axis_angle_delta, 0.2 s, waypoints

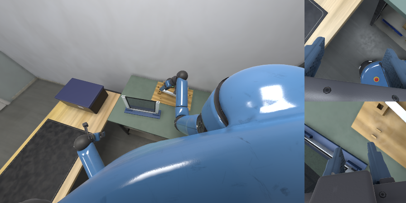R 528 -357 1005, 35 34 -87, -1 -93 -37, 40. L 409 260 963, 42 6 -91, -21 -96 -16, 94. Base. Head -26 60. Camera 90 -30 1720, 45 -22 -87, -44 -90 0

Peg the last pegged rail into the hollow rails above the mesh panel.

right position: -0.3 -2.5 -1.5; rotation: -0.39 -0.43 0.81 9.3
base: 0.0 0.0 0.0
